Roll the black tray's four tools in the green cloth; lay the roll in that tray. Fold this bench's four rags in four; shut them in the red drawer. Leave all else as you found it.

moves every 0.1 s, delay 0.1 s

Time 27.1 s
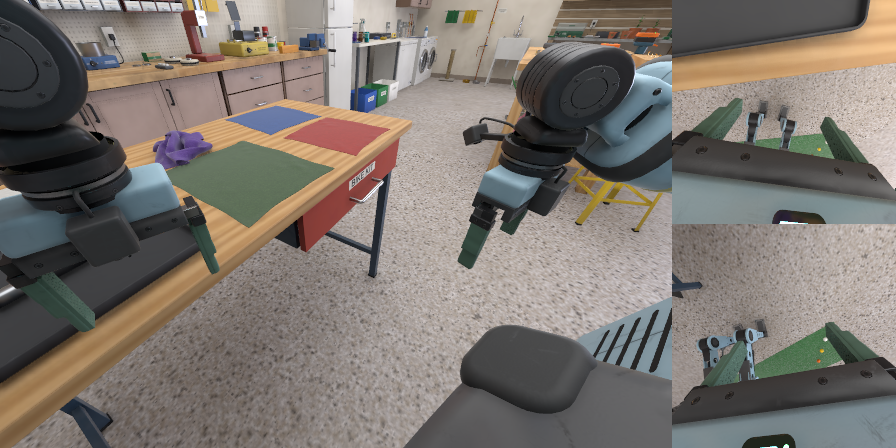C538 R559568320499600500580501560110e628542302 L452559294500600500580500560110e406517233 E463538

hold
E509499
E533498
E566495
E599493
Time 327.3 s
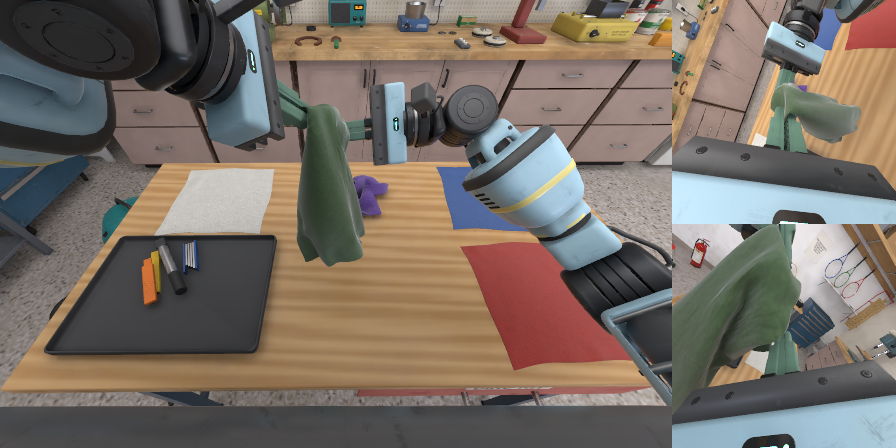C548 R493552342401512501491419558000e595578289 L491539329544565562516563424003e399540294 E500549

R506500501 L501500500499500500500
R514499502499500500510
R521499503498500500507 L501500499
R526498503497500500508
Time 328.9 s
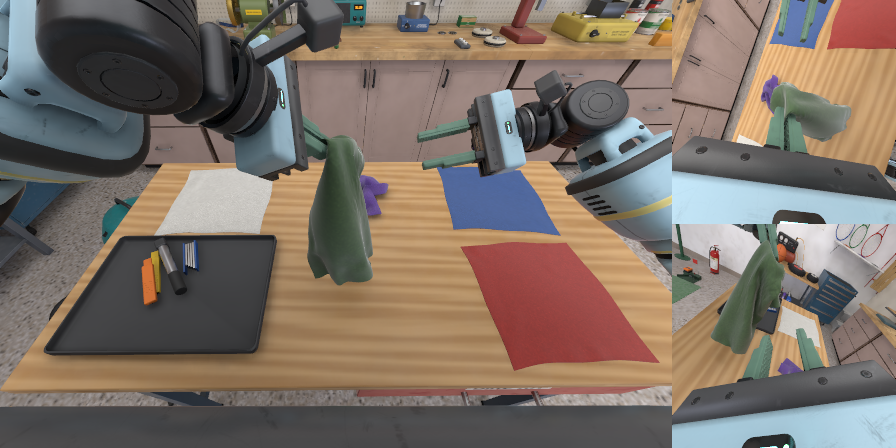C548 R537560336405531501483445582035e623571272 L499549323546572553513553416003e404543296 E500549

R525521481488505486500e521486481 L513521493495502500500
R521521480488505486500 L511521493495502500500
R515520481489505486500 L509520495495501500500
R510519481490505486500 L507520497495501500500
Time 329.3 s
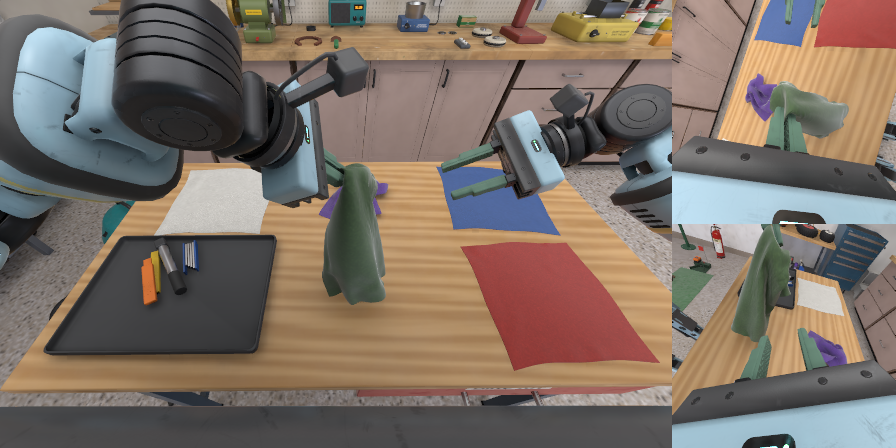C548 R546570327415553501480466592039e631566264 L504559320547576546511546412003e407548298 E500549

R506520481491506486500 L506519500495501500500e503507500
R505521480492506485500 L505518501496501500500
R505520479493506485500 L505518501496501501500
R504520479493506485500 L504519502495501501500
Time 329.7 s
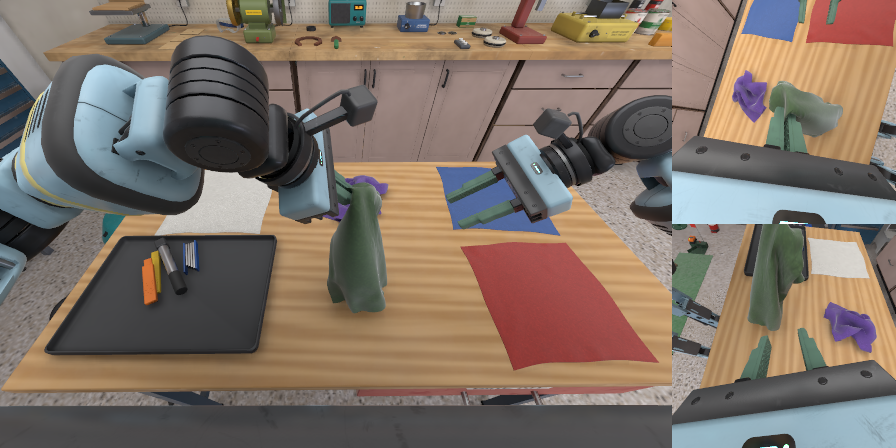C548 R548578319426568501482480596039e635562260 L506567321547579541510541409003e409552298 E500549

R503519480494506486500 L502518504495501500500
R501518482495506487500 L501519506494502500500
R499517484496505488500 L500519511494502500500
R497517484496505488500 L500520516493502500500
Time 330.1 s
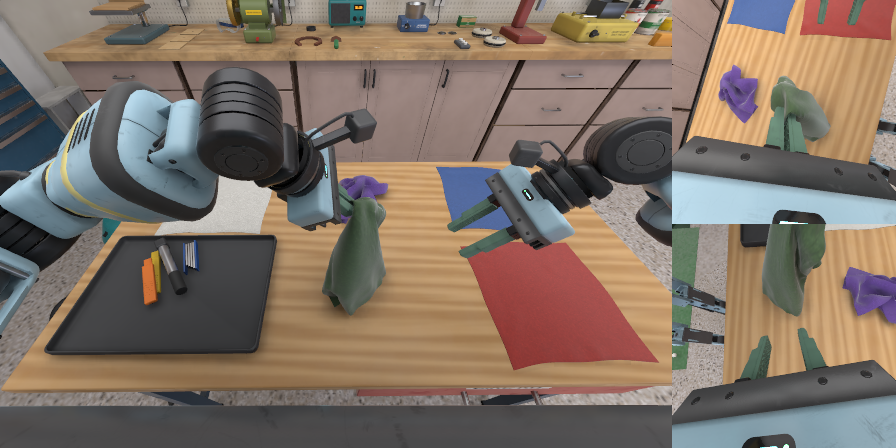C548 R549587310443582501489491599039e636560259 L507576325547582532507532406003e409557297 E500549

R494516484496505488500 L500520520492502500500
R492516484496505487500 L500521524491502500500
R491515486497505488500 L500520526492502500500
R491513487498505489500 L500520527492502500500
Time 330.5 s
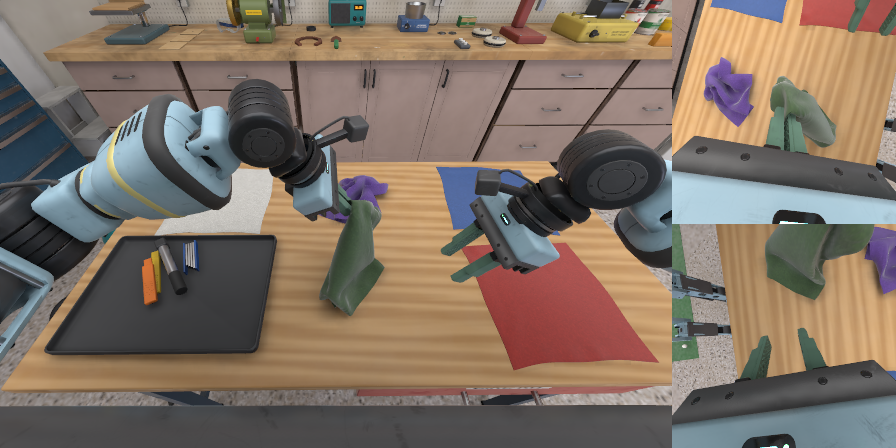C548 R545594303459591500495498600039e633561263 L507585335548586519504520402003e411561297 E500549

R491512488498504490500 L500517526493502500500
R491510489498504492500 L500514523493501500500
R492508492499503494500e492500511 L500511519495501501500
R494505494500502496500 L500509514496501501500
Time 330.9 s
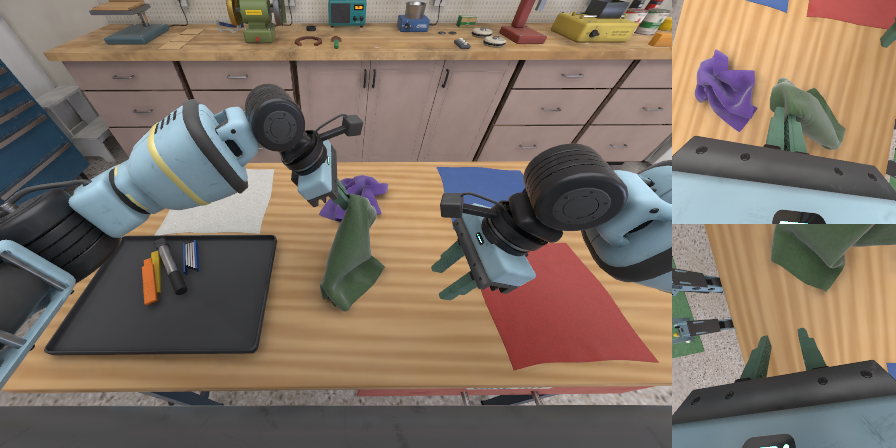C548 R542598299469595500500500600039e629562269 L507591344548587510501511401003e417563299 E500549

R497502498500501498500 L500504508
R499501499
L500500500
hold
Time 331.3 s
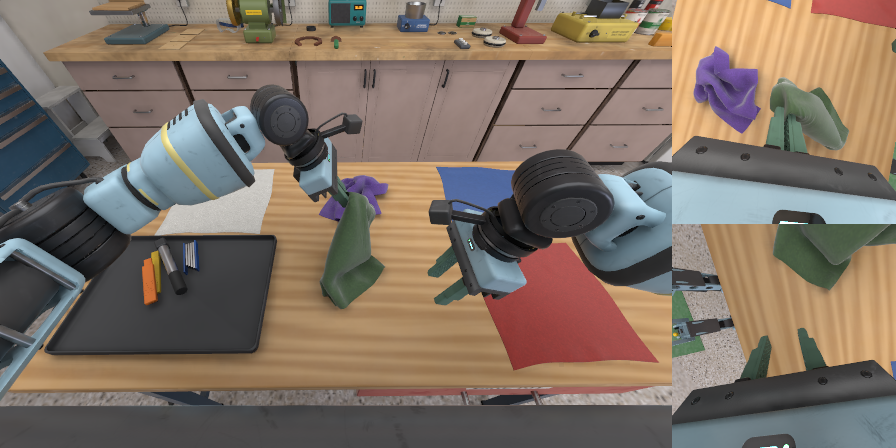C548 R541598299470595501501500600039e628562270 L507592345548587509501510400003e418563299 E500549

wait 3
R501500500 L500499500
R506499500 L499495498501500500500
R512498501 L499490495503499500500
R517496501 L498485492504499500500
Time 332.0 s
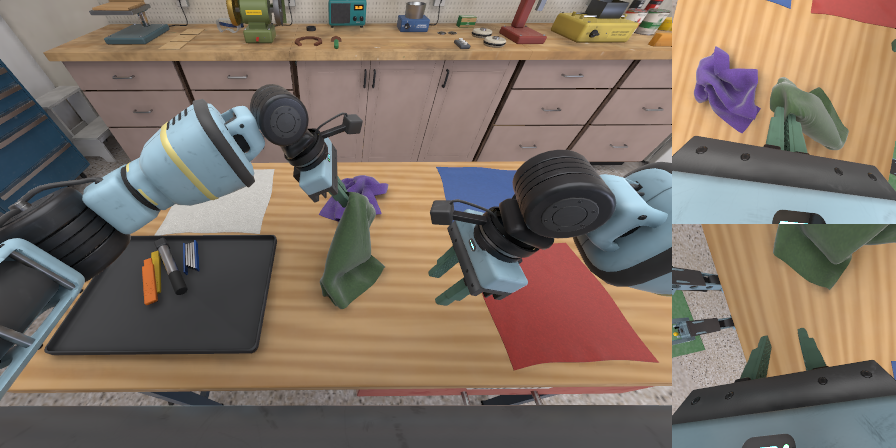C548 R543598299470595500501500600039e630561268 L506590345548587510502511401003e417562299 E500549

R521495502 L496481490505499499500
R525495502499499500500 L495478489506498499500
R527495502 L495477488506498500500
R529494502 L495476487506499500500e488486499
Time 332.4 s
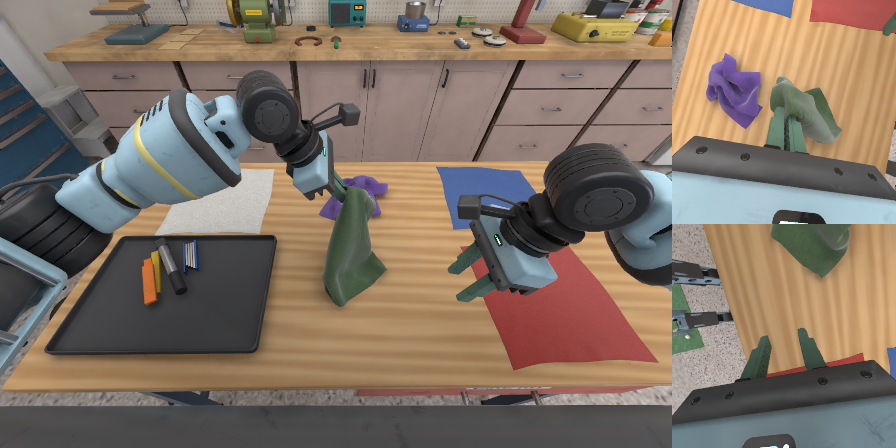C548 R553596300470595500500501600039e635558261 L505582340548586519504519402003e412559298 E500549

R529494502 L494476487506499500500
R527494502 L493478487505499500500
R526494503 L493479488504499500500
R526495503 L492480488504499500500
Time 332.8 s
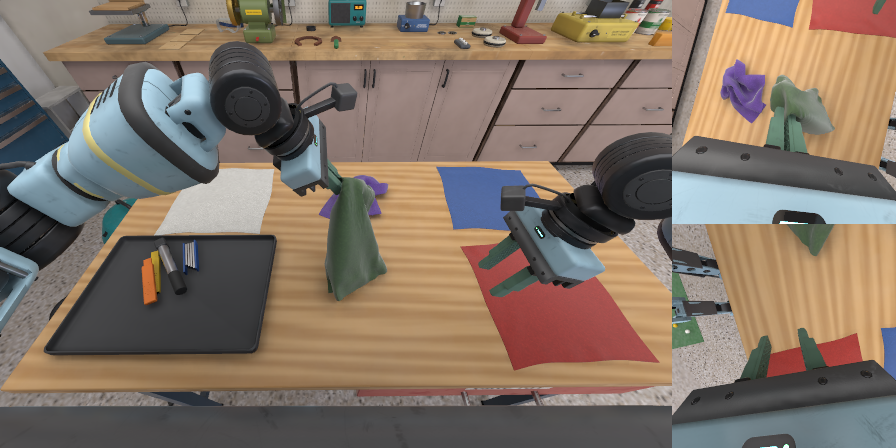C548 R566593301470595500500500600039e640554252 L502571334548584528506528404003e407554297 E500549

R527494503 L491479487504499500500
R528493502 L489479486504499500500
R528493502 L488479486504499500500
R526493502 L488481488503499500500
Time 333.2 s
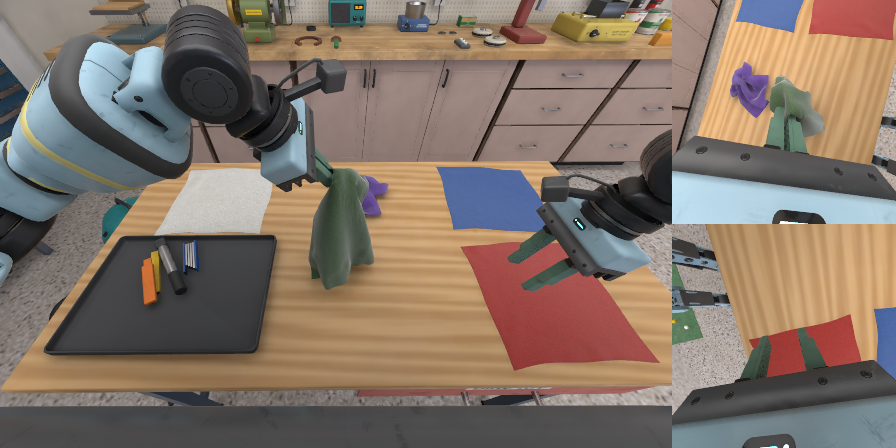C548 R576590302470595500500500600039e643551244 L498563329547582533508533406003e403549296 E500549

R523494503 L489483489503499500500
R518496502 L491487491
R514497502 L493491493501500500500
R507498501 L496495497
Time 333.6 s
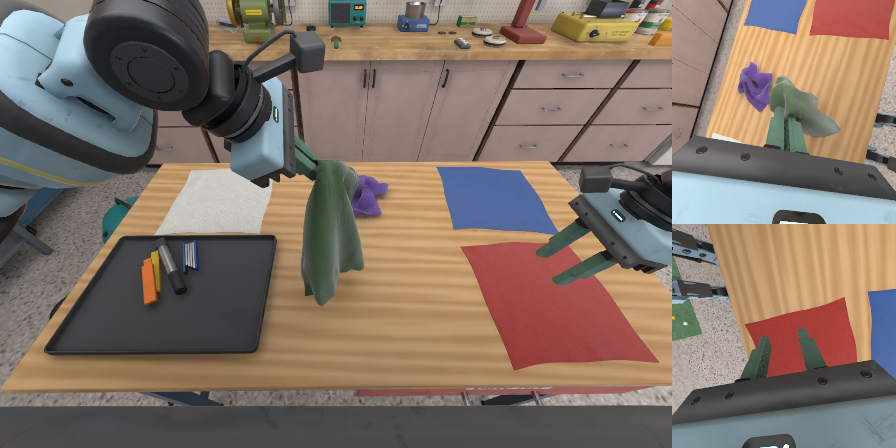C548 R586588303470595500500500600039e645549240 L493556324547580537509537407003e399546294 E500549

L499498499
R500500500
L501500500501500500500
hold
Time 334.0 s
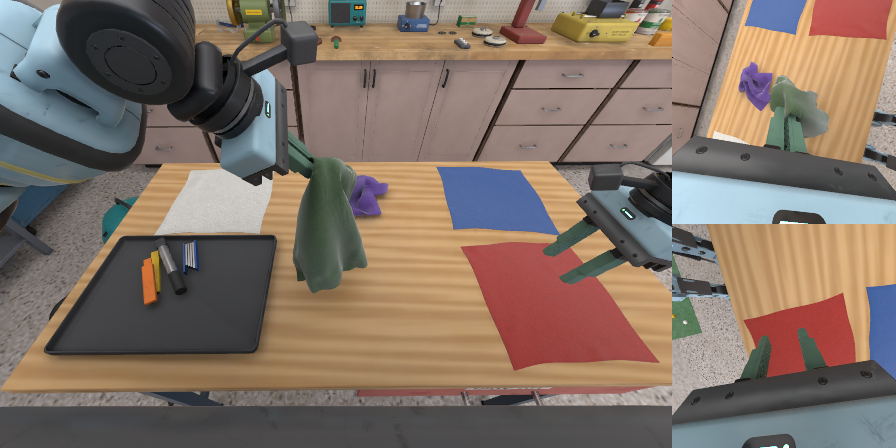C548 R586588303470595500500500600039e645549240 L493555324547580537509537408003e399546294 E500549

hold
hold
hold
hold
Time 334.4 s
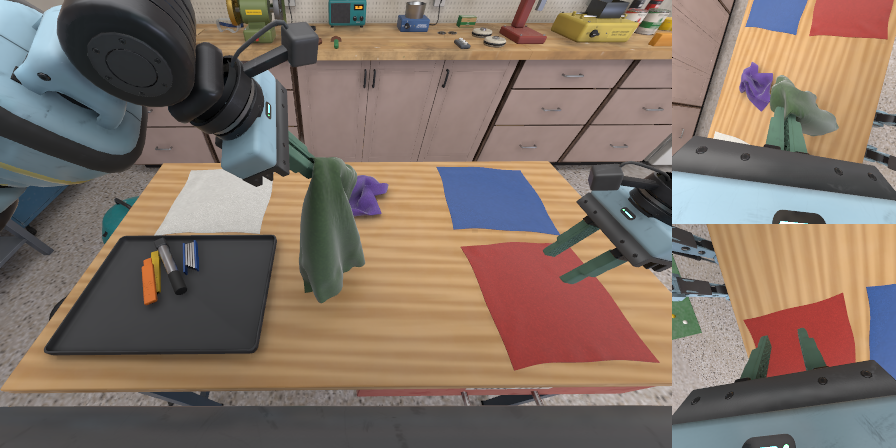C548 R586588303470595500500500600039e645549240 L493555324547580537509538408003e399546294 E500549

hold
hold
hold
hold
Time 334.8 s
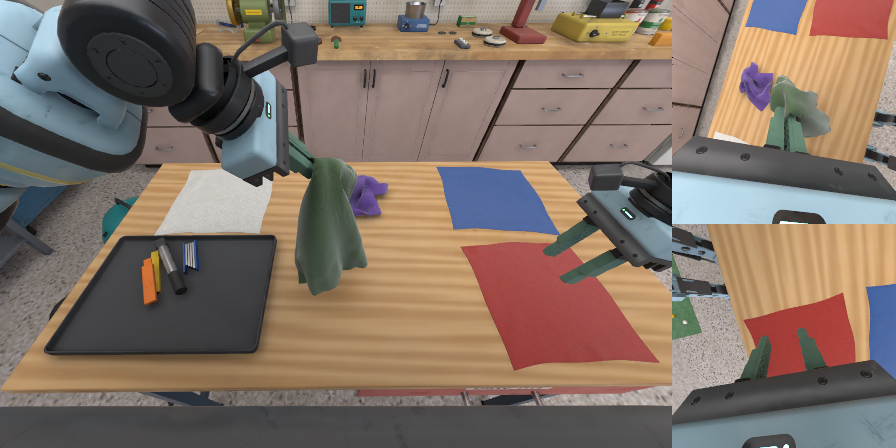C548 R586588303470595500500500600039e645549240 L493555324547580537509538408003e399546294 E500549

hold
hold
hold
hold
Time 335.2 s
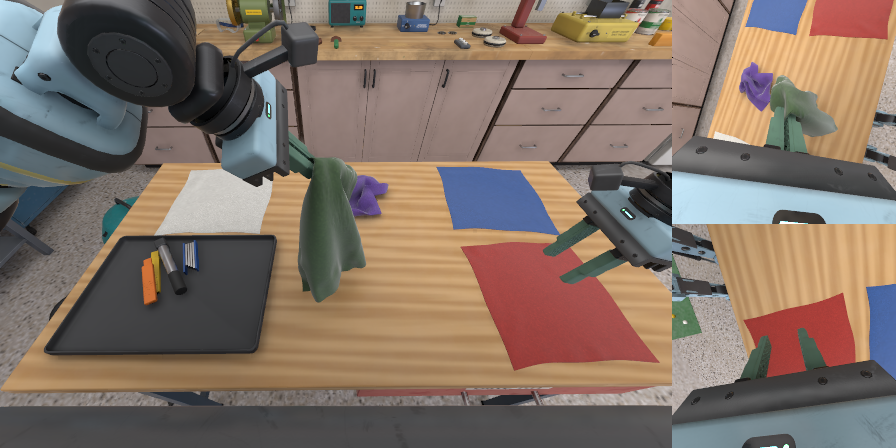C548 R586588303470595500500500600039e645549240 L493555324547580537509538408003e399546294 E500549

hold
hold
hold
hold
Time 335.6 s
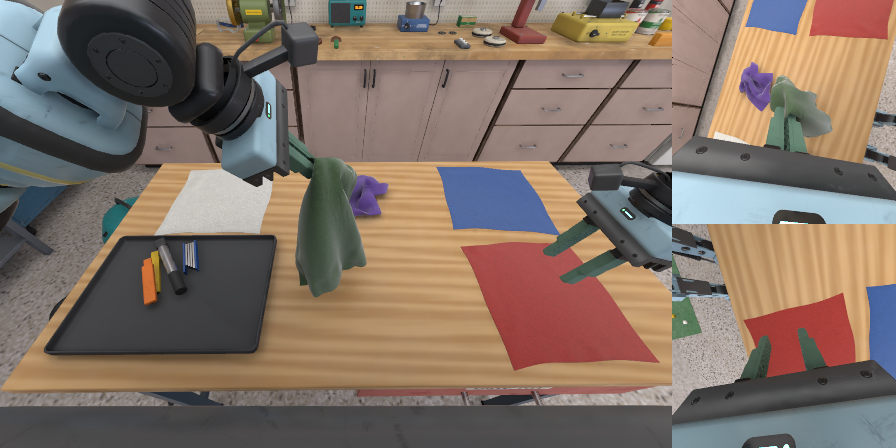C548 R586588303470595500500500600039e645549240 L493555324547580537509538408003e399546294 E500549

hold
hold
hold
hold
